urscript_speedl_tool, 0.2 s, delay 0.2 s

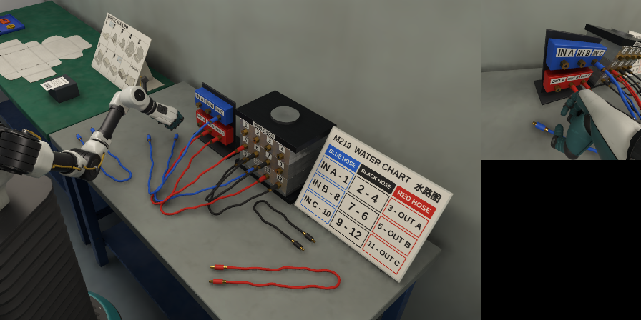R -267 1056 1506, 2 93 37, 100 0 -6, 9, tips 18 30 106, 18 64 107, 6 44 74, -10 40 66, -21 39 60. Base. Camera 2010, 1 64 77, 100 -1 0

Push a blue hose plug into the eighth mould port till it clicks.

speedl(in_tool([-0.017, 0.012, 0.145, 0.00, 0.00, 0.00]), a=5)
rq_move(230)
set_thumb([0.000, 0.000, 0.000])
set_index([0.000, 0.000, 0.000])
set_middle([0.000, 0.000, 0.000])
set_ring([0.000, 0.000, 0.000])
set_little([0.000, 0.000, 0.000])
set_base([0.000, 0.000, 0.00])
